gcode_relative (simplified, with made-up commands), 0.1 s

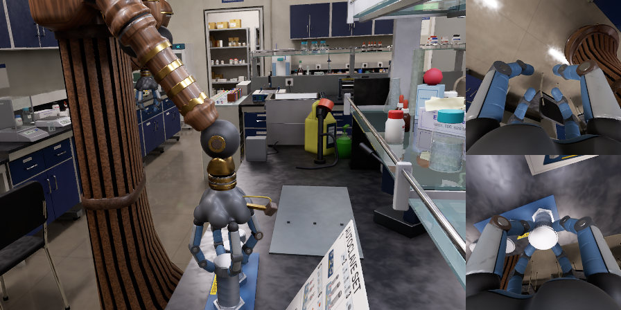R 315 -765 138, 0 0 -100, -96 -28 0, 54, tips 0 -37 178, 37 0 178, 1 37 178, -37 1 178. L -56 635 284, 0 0 -100, 90 -43 0, 60, tips 0 40 179, 39 0 178, 0 -39 178, -39 0 178. Base. Camera 307 -1537 606, 4 96 -27, 100 -6 -4

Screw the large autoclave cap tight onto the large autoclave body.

T1 G91 G1 X0.0 Y0.0 Z0.0 A0.0 B0.0 C-4.2 S39.7
T2 G91 G1 X0.0 Y0.0 Z0.0 A0.0 B0.0 C0.0 S59.4
